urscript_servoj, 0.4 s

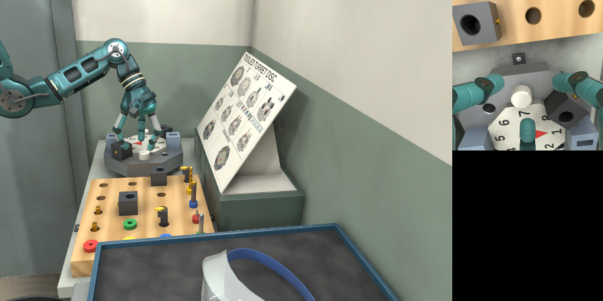R joints -31 8 109 -31 -93 -133, 424 142 979, -3 1 -100, -90 43 3, 59, tips 0 -37 152, 33 19 152, -33 19 152. Torso joints 822. Base. Camera 636 -768 1387, 3 91 -42, 100 0 6
servoj([-0.5337, 0.1471, 1.8975, -0.5382, -1.6257, -2.3139])
rq_move(154)
set_thumb([0.000, -0.037, 0.152])
set_index([0.033, 0.019, 0.152])
set_middle([-0.033, 0.019, 0.152])
set_torso([0.822])
set_base([0.000, 0.000, 0.0000])

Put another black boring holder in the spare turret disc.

servoj([-0.3062, 0.1804, 1.7380, -0.4001, -1.3482, -2.5311])
rq_move(153)
set_index([0.032, 0.019, 0.152])
set_middle([-0.034, 0.019, 0.152])
